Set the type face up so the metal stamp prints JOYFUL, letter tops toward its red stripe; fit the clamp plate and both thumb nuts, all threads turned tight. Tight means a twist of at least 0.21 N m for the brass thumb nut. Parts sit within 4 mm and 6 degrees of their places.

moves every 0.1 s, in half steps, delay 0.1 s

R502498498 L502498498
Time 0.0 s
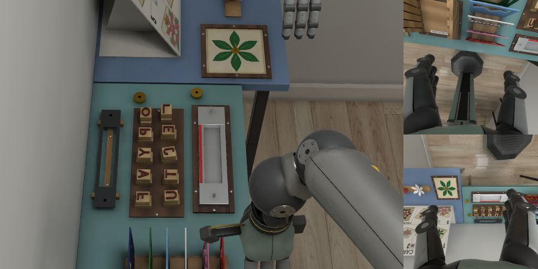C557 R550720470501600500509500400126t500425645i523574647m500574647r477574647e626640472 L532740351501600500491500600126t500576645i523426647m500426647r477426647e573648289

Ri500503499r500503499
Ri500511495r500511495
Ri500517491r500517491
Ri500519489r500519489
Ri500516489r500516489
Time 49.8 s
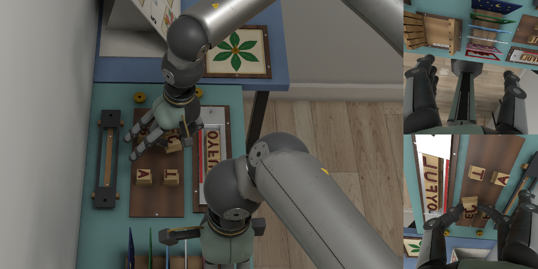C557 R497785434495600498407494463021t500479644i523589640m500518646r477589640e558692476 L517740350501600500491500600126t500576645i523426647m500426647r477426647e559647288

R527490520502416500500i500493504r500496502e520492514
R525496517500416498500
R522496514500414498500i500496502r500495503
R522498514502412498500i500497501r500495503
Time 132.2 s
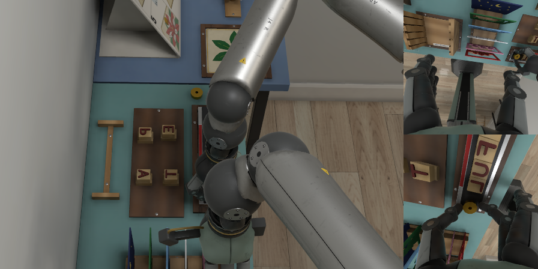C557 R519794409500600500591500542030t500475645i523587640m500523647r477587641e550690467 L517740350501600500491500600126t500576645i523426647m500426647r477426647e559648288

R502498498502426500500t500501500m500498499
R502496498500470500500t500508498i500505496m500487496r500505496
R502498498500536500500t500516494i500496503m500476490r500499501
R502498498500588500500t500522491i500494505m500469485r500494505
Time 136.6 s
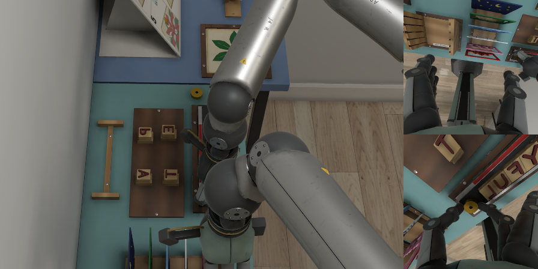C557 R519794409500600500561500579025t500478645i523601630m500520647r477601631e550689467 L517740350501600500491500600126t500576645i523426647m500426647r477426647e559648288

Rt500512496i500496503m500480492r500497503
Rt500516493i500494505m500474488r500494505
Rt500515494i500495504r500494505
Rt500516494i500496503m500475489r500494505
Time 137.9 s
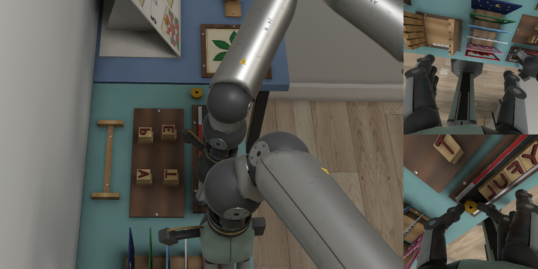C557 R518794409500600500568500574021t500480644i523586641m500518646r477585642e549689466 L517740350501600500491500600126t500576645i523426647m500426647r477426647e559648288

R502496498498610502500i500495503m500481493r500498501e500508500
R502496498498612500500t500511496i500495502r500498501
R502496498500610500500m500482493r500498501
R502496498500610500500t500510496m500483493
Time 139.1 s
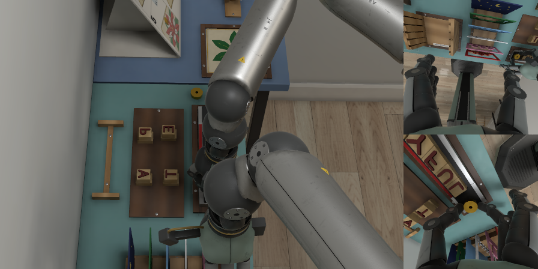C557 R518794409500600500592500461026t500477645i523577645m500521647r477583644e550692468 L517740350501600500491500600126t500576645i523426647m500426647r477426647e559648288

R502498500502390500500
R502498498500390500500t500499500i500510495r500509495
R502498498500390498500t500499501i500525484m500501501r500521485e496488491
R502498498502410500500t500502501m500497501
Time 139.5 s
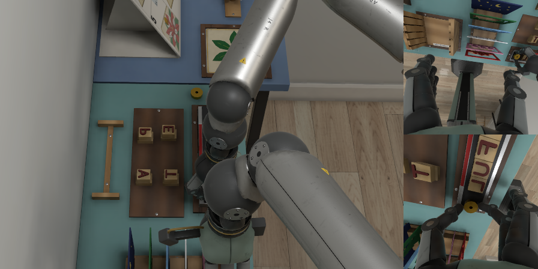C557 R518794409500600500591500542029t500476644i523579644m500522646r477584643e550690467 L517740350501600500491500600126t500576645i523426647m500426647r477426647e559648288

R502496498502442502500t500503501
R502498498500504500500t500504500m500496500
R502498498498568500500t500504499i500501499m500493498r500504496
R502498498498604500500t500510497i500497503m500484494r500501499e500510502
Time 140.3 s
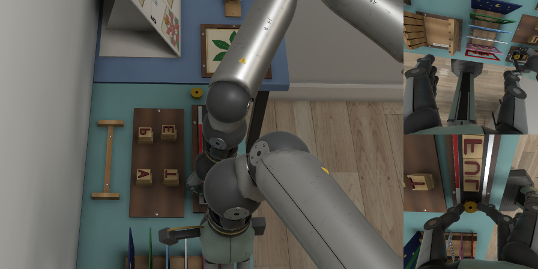C557 R518794409500600500600500502021t500480644i523597634m500518646r477593637e550691467 L517740350501600500491500600126t500576645i523426647m500426647r477426647e559648288

R502496498500608502500t500511496m500484494
R502496498500590500500t500505499i500499500m500492498r500501500
R502498498498558500500t500499500i500504497m500500501
R502498498500496500500m500501500
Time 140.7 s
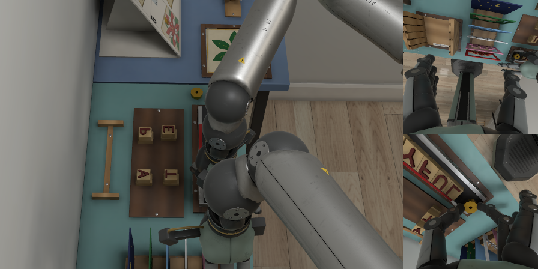C557 R518794409500600500573500432022t500479644i523591638m500519646r477591639e550694468 L517740350501600500491500600126t500576645i523426647m500426647r477426647e559648288

R502498498502432500500e495488493
R502498498502398500500t500499500m500501499
R502496498500390500500t500498500m500502500
R504498499500390500500m500501499e499490496
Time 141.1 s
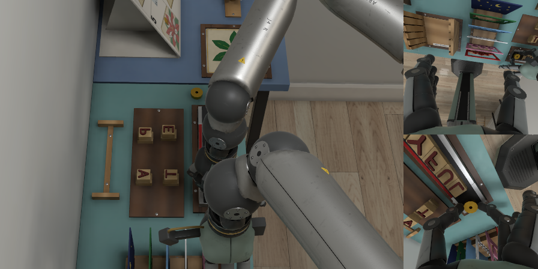C557 R518794409500600500592500461026t500478645i523595635m500521647r477590639e550692468 L517740350501600500491500600126t500576645i523426647m500426647r477426647e559648288

R502498498502392500500
R503498496502390500500t500499500i500503498m500501500r500506496
R502498498502390500500t500501500i500507494r500512490e496486491
R502498498500412500500t500504500m500497501
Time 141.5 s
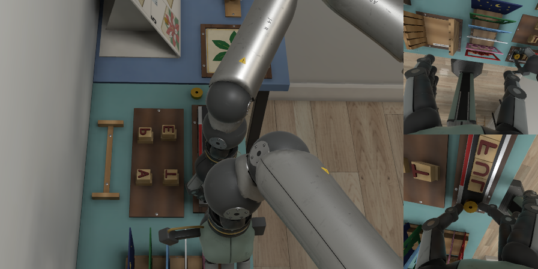C557 R518794409500600500591500542028t500476645i523596634m500522646r477591638e550690467 L517740350501600500491500600126t500576645i523426647m500426647r477426647e559648288

R502498498500446500500
R502498500500504500500t500501500m500498500
R502498498500566500500t500508498i500498502m500488496r500498501
R502498498500602500500t500515495i500496503m500478491r500494505
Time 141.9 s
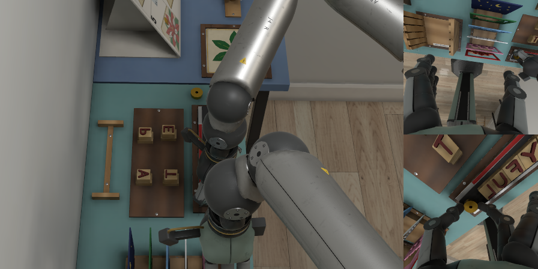C557 R518794409500600500568500573024t500478645i523602629m500520647r477602630e550689467 L517740350501600500491500600126t500576645i523426647m500426647r477426647e559648288

R502498498500612500500t500516494i500494505m500477490r500494505e498508500
R502498498500610500500i500494505m500479491r500494505
R502498498500610502500t500513495i500494505m500482493r500494505
R502498498500610502500t500512496i500493505m500484494r500493504
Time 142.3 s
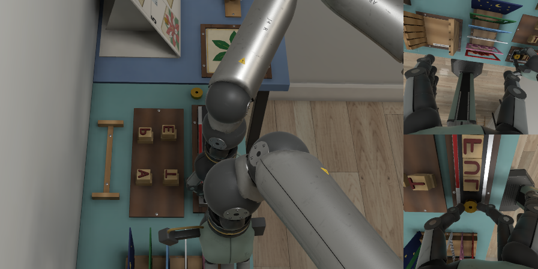C557 R518794409500600500600500502021t500480645i523597634m500518646r477596635e550691467 L517740350501600500491500600126t500576645i523426647m500426647r477426647e559648288

R502496498498606500500t500510497m500486495r500494504e498508498
R502496498498588500500t500505499i500499500m500494498r500499500
R502498498500558500500t500500499i500504497m500499500r500505497
R502498498500496500500t500499500m500500499
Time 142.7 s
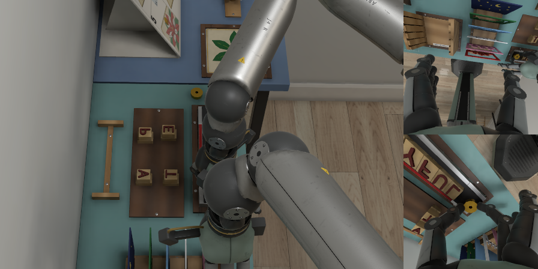C557 R518794409500600500573500432022t500479645i523590638m500519646r477589639e550693468 L517740350501600500491500600126t500576645i523426647m500426647r477426647e559648288

R502498498500432500500m500501500
R502498498502400500500t500499500e495486493
R502498498502390500500t500498500m500502500
R502498498502390500500t500498500m500502500
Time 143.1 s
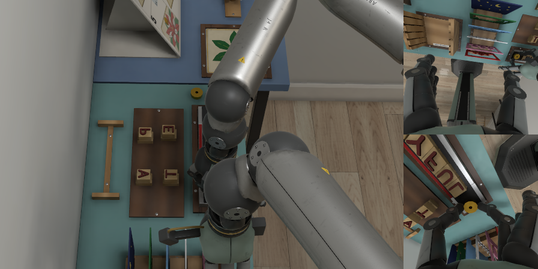C557 R518794409500600500592500461025t500478645i523595635m500521646r477594636e550692468 L517740350501600500491500600126t500576645i523426647m500426647r477426647e559648288

R502498498500392500500t500498499e499488496
R502496498500390500500t500499500i500503498r500503498
R502496498502390500500t500501500i500508494r500508493
R502498498502412500500t500504500m500496500
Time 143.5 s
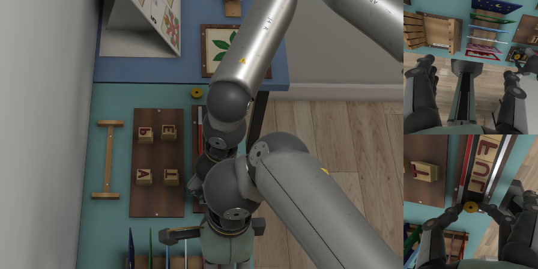C557 R518794409500600500591500542029t500476645i523595635m500522646r477595635e550690467 L517740350501600500491500600126t500576645i523426647m500426647r477426647e559648288

R502500498500440500500t500501500m500499500
R502498498500470500500t500507498i500499501m500488497r500502498
Rt500501500i500501499m500499500r500504496
Rt500504499i500499500m500494498r500504496
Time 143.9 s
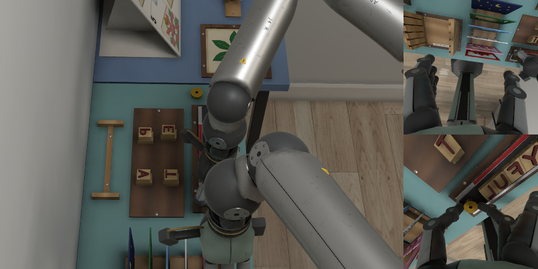C557 R518794409500600500561500579024t500478645i523602630m500520646r477598633e550689467 L517740350501600500491500600126t500576645i523426647m500426647r477426647e559648288

Rt500511496i500498502m500484493r500502499
Rt500518493i500494505m500474488r500498502
R500498498500534500500i500494505m500476489r500495504e497498495
R500498498500578500500t500516494i500494505m500476490r500493505
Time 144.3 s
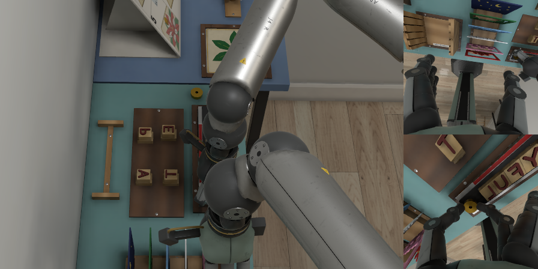C557 R519794409500600500561500580021t500480644i523600632m500518645r477598633e550689467 L517740350501600500491500600126t500576645i523426647m500426647r477426647e559648288

R502496498500602502500t500515494i500494505m500477490r500494505
R502496498500608502500t500514495i500493505m500478491r500496503e500510502
R502498498498610500500r500495503
R502496498498610500500m500479491r500497502
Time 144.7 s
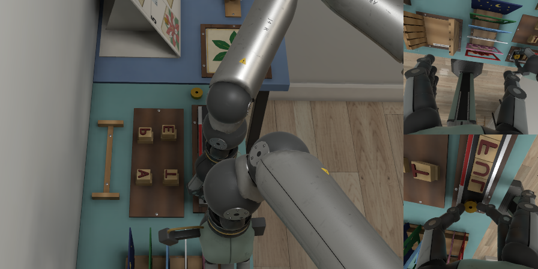C557 R518794409500600500597500522020t500480644i523592638m500518645r477591639e550690467 L517740350501600500491500600126t500576645i523426647m500426647r477426647e559648288

R502496498500610500500t500513495i500497502m500479492e498510500
R502498498500610500500t500512496i500497502m500482493r500498501
R502498498500588502500t500505498i500499501m500491497r500499501
R502498498500556502500t500499500i500501499m500499500r500501500
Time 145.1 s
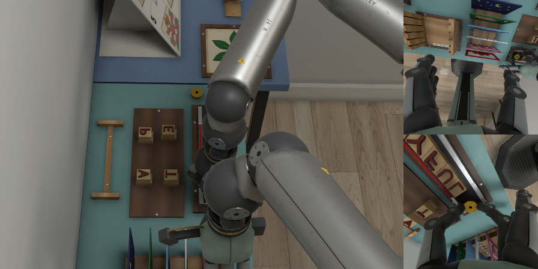C557 R518794409500600500582500443020t500480644i523587641m500518646r477588641e550693468 L517740350501600500491500600126t500576645i523426647m500426647r477426647e559648288

R502498498500496500500m500501500
R502498498500434500500i500502498e498490498
R502498498502400500500t500499500i500501499m500501500r500502499
R502498498502390500500t500499500i500501499m500501500
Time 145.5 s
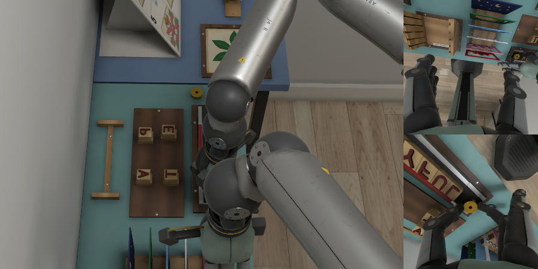C557 R518794409500600500582500443025t500478644i523585643m500520646r477587641e550693468 L517740350501600500491500600126t500576645i523426647m500426647r477426647e559648288

R502500498502388498500m500501499e495488493
R502498498502390500500t500499499r500499500
R502496498500390500500t500499500
R502498498502392500500i500512492m500502501r500510493e496486491
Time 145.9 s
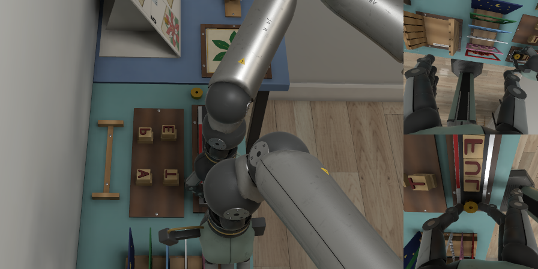C557 R518794409500600500597500522027t500477644i523581645m500521646r477588640e550691467 L517740350501600500491500600126t500576645i523426647m500426647r477426647e559648288

R502498498502412500500t500503501i500522484m500498501r500515488
R502498498500442500500
R502498498500502500500t500504500m500496500
R502498500500568500500t500507498i500506495m500490497r500504496
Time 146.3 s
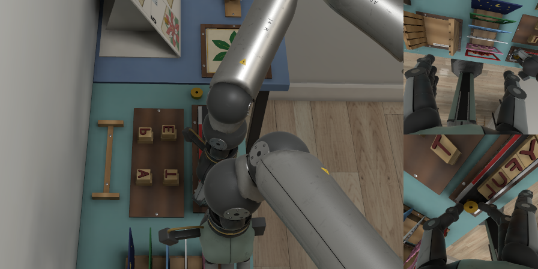C557 R518794409500600500564500577025t500478645i523595635m500521646r477598634e549688466 L517740350501600500491500600126t500576645i523426647m500426647r477426647e559648288

R502498500500602500500t500515494i500500499m500477491r500501499e498510500
R502498498498610502500t500520491i500496504m500471486r500498502
R502498498498608502500t500517493i500494505m500476489r500496503
R502498498500608500500t500515494i500494505m500478491r500495503e498512502
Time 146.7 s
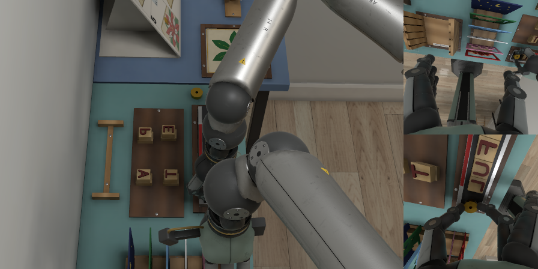C557 R518795409500600500598500522020t500480644i523598633m500518646r477596635e550691467 L517740350501600500491500600126t500576645i523426647m500426647r477426647e559648288

R502496498500612500500t500514495i500494505m500480492r500495503
R502496498500610500500t500512496i500495504m500482493r500495503e498508500
R502498498498590500500t500506498i500499500m500492497r500500501
R502496498500556502500t500500499i500504497m500499500r500503498
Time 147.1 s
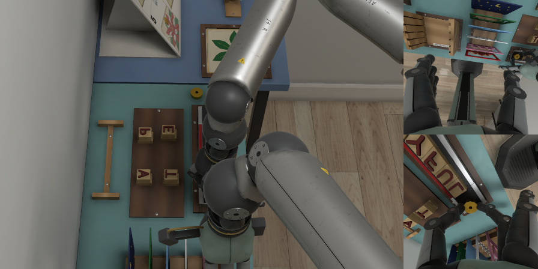C557 R518795409500600500582500443021t500480644i523592638m500518646r477590639e550693468 L517740350501600500491500600126t500576645i523426647m500426647r477426647e559648288

R502496498500496500500t500499500m500501500
R502498498500432500500e496490491
R502498498502398500500t500499500
R502498498502390500500t500498500m500501500
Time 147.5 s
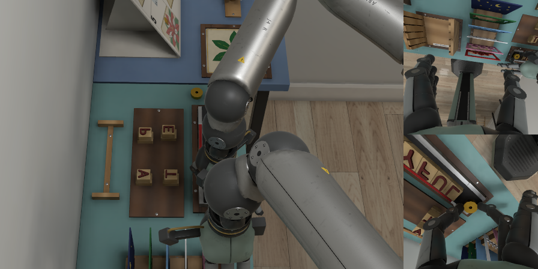C557 R518795409500600500582500443024t500478645i523596635m500520646r477592637e550693468 L517740350501600500491500600126t500576645i523426647m500426647r477426647e559648288

R502498498502390500500m500501500
R502498498502390500500m500501499e496486491
R502498498500390500500i500501499m500501500r500503498
R502498498500390500500i500507494r500510492
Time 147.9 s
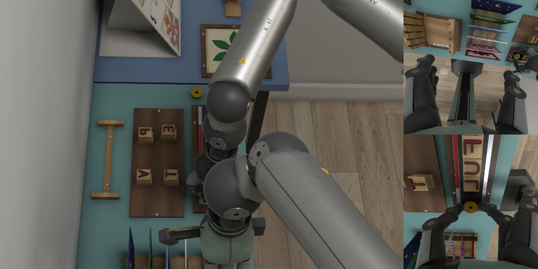C557 R518795409500600500598500522027t500476645i523596635m500521646r477593637e550691467 L517740350501600500491500600126t500576645i523426647m500426647r477426647e559648288

R502498498502412500500t500504500m500497501
R502498498502442500500t500501500m500498500r500506495
R502498498500502500500t500508498i500500499m500488496r500499500e497496495
R502498498498568500500t500517494i500496503m500476490r500495504e498502498
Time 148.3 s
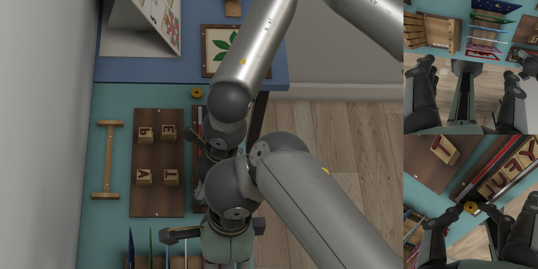C557 R518795409500600500564500576025t500478645i523602630m500520647r477602630e549689467 L517740350501600500491500600126t500576645i523426647m500426647r477426647e559648288

R502498498500602500500t500520492i500494505m500471487r500494505
R502496498500612500500t500518493i500494505m500474488r500494505
R500496498500610502500t500517493i500494505m500476489r500494505
R500496498500610502500t500515494i500493505m500478491r500493505e500508502
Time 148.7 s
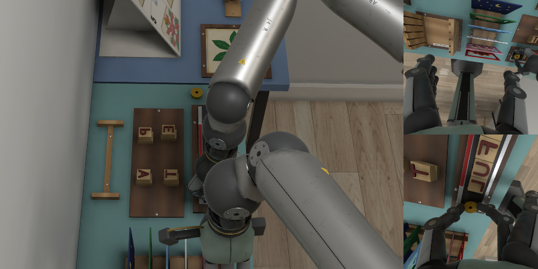C557 R518795409500600500597500523020t500480644i523597634m500518646r477596635e550691467 L517740350501600500491500600126t500576645i523426647m500426647r477426647e559648288

R502496498498610502500t500514495i500493504m500479492r500493504
R502496498498608500500t500513496i500494504m500482493r500495503
R502498498500588500500t500506498i500501500m500491497r500501500
R502498498500558500500t500500499i500505497m500499500r500504498
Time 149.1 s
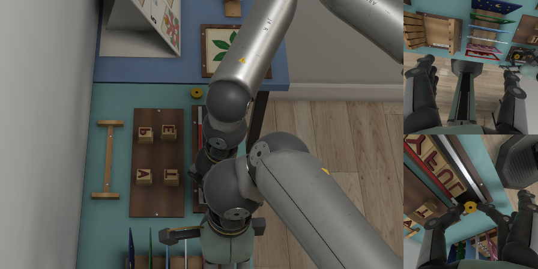C557 R518795409500600500583500444021t500480644i523589640m500518646r477588640e550693468 L517740350501600500491500600126t500576645i523426647m500426647r477426647e559648288

R502496498500498500500t500499500m500500499r500504498e498494498
R502498498500434500500m500500499e498488498
R502498498502400500500t500499500i500504497m500500499
R502498498502392500500t500498500i500504497m500501500
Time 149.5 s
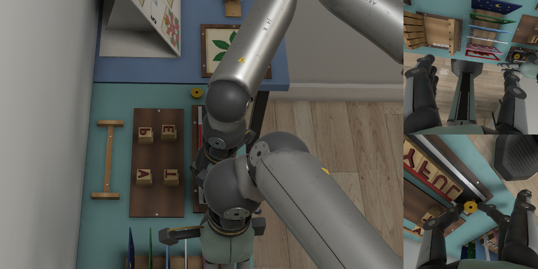C557 R518794409500600500582500443024t500478645i523591639m500520646r477592638e550693468 L517740350501600500491500600126t500576645i523426647m500426647r477426647e559648288

R502498498502390500500i500504497m500501500e496488491
R502498498502390500500i500504497m500501500
R502498498500390500500r500502498
R502498498500392500500i500510492m500501501r500510492e497488493
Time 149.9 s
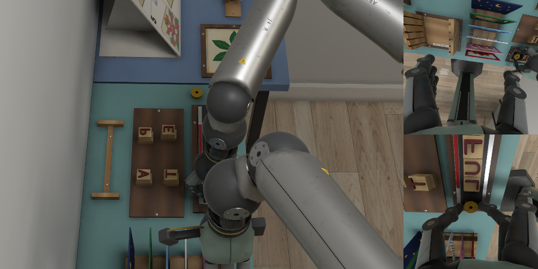C557 R518795409500600500597500522027t500476645i523592638m500521646r477592638e550691467 L517740350501600500491500600126t500576645i523426647m500426647r477426647e559648288

R502498498502414500500t500504500m500497501
R502498498502442500500i500507494
R502498498500468500500t500507498i500502498m500490497r500502498
Rt500515494i500498502m500477490r500498502
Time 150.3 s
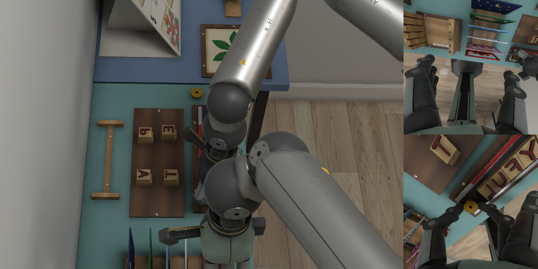C557 R518795409500600500564500577025t500478645i523601631m500520647r477601630e549688466 L517740350501600500491500600126t500576645i523426647m500426647r477426647e559648288

Rt500520492i500494505m500470485r500494505
Rt500517494i500494505m500475489r500492506
R502496498500502500500t500515495i500494505m500478491r500492506
R502496498500534500500t500514495i500494505m500479491r500493505
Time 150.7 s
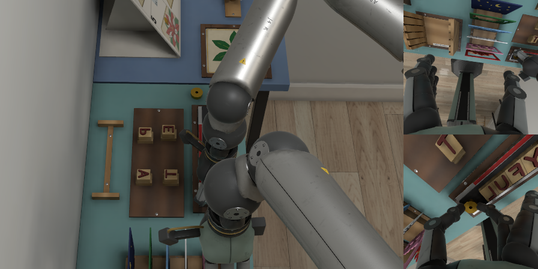C557 R518795409500600500560500580020t500481644i523597634m500518646r477596635e549689466 L517740350501600500491500600126t500576645i523426647m500426647r477426647e559648288

R502496498500578500500t500512495i500494505m500480492r500493504
R502496498500602500500t500511496m500482493r500494504e498508500
R502498498500610502500m500483493r500494503
R502496498500612502500t500511496m500483494r500494503
